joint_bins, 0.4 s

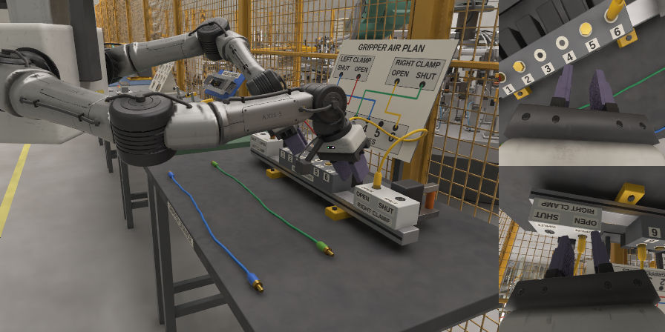R joints 79 29 -72 60 73 -66 -17, 756 -226 149, 46 21 -86, -68 71 -20, 28. L joints 106 3 -120 76 79 -60 71, 653 -29 150, 52 4 -85, -13 -98 -12, 28. Torso joints 290. Base. Camera 589 -998 409, -6 95 -31, 100 7 0

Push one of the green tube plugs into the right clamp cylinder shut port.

139 125 114 126 122 102 91 75 134 148 134 152 159 105 83 75 128 128 128 128
